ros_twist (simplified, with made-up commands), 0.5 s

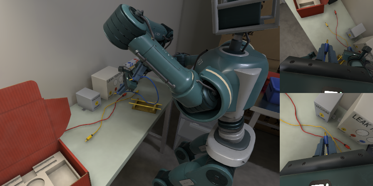R 527 94 118, 52 29 -81, 75 -61 26, 13. L 341 182 315, 30 42 -86, 81 -58 0, 13. Base. Camera -79 718 671, 50 -67 -54, -79 -61 3

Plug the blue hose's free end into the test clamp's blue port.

right_twist: {linear: {x: 0.068, y: -0.078, z: 0.080}, angular: {x: -0.47, y: -0.18, z: 0.50}}
right_gripper: {position: 0.000}
left_twist: {linear: {x: 0.000, y: 0.000, z: 0.000}, angular: {x: 0.00, y: 0.00, z: 0.00}}
left_gripper: {position: 0.000}
cmd_vel: {linear: {x: 0.000, y: 0.000}, angular: {z: 0.000}}
